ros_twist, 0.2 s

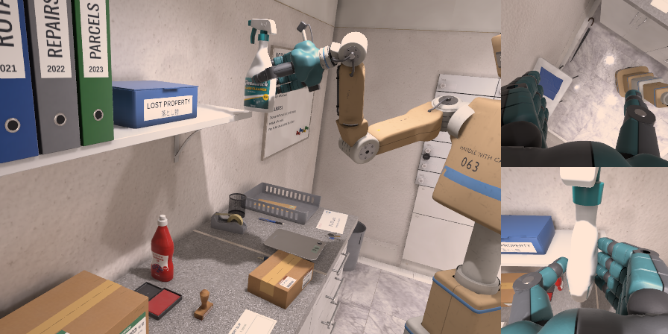R 695 -316 1535, 66 -66 -37, -71 -71 0, 51, tips 0 -43 179, 43 34 183, 14 34 184, -14 34 183, -43 34 183. L 349 601 1576, 23 9 -97, -19 -97 -14, 156, tips 0 97 180, 43 -93 183, 14 -93 183, -14 -93 183, -43 -93 183. Camera 1085 724 1588, -31 -90 -29, -95 31 8

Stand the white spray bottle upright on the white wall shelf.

right_twist: {linear: {x: 0.017, y: -0.022, z: 0.069}, angular: {x: 0.00, y: 0.00, z: 0.00}}
right_gripper: {position: 0.036}
right_thumb: {thumb_x: 0.000, thumb_y: 0.000, thumb_z: 0.000}
right_index: {index_x: 0.000, index_y: 0.000, index_z: 0.000}
right_middle: {middle_x: 0.000, middle_y: 0.000, middle_z: 0.000}
right_ring: {ring_x: 0.000, ring_y: 0.000, ring_z: 0.000}
right_little: {little_x: 0.000, little_y: 0.000, little_z: 0.000}
left_twist: {linear: {x: 0.000, y: -0.001, z: 0.002}, angular: {x: 0.00, y: 0.00, z: 0.00}}
left_gripper: {position: 0.156}
left_thumb: {thumb_x: 0.000, thumb_y: 0.000, thumb_z: 0.000}
left_index: {index_x: 0.000, index_y: 0.000, index_z: 0.000}
left_middle: {middle_x: 0.000, middle_y: 0.000, middle_z: 0.000}
left_ring: {ring_x: 0.000, ring_y: 0.000, ring_z: 0.000}
left_little: {little_x: 0.000, little_y: 0.000, little_z: 0.000}
